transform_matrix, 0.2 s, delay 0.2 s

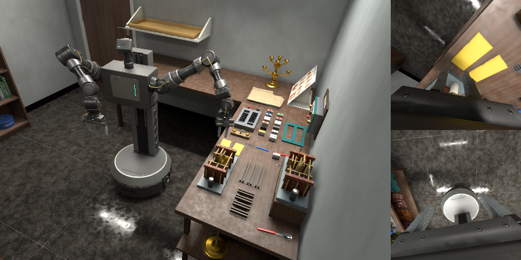R 455 -35 93, 0 0 -100, 0 -100 0, 110. L 219 733 93, 25 2 -97, -35 94 -8, 34. Base. Camera 1532 863 1063, -79 -19 -58, -27 96 6
right matrix: 1.000 0.000 -0.001 0.455 0.000 -1.000 0.000 -0.035 -0.001 0.000 -1.000 0.093; gripper: 0.110
left matrix: -0.903 -0.346 0.253 0.219 -0.354 0.935 0.016 0.733 -0.242 -0.075 -0.967 0.093; gripper: 0.034
base: 0.000 0.000 0.000

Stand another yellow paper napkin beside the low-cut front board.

right matrix: 1.000 0.000 0.000 0.456 0.000 -1.000 0.000 -0.035 0.000 0.000 -1.000 0.093
left matrix: -0.845 0.049 0.532 0.166 0.029 0.998 -0.047 0.756 -0.533 -0.024 -0.846 0.049
